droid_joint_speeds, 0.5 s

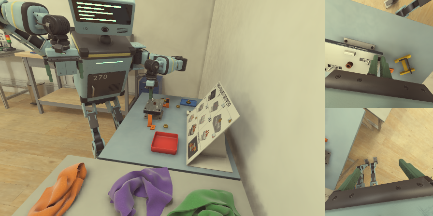R joints 11 135 35 115 133 -81 42, 408 -288 293, 0 0 -100, 0 -100 0, 110. L joints 111 50 -82 133 88 -95 -50, 372 187 92, 1 0 -100, -73 68 0, 9. Torso joints 388. Base. Camera 1234 -396 531, -70 56 -45, 60 80 7

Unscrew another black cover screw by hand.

[0.00, 0.00, 0.00, 0.00, 0.00, 0.00, 0.00, 0.00, 0.01, -0.02, 0.00, -0.01, 0.01, -0.01, 2.22, 1.00, -0.001, 0.000, 0.000, 0.000]
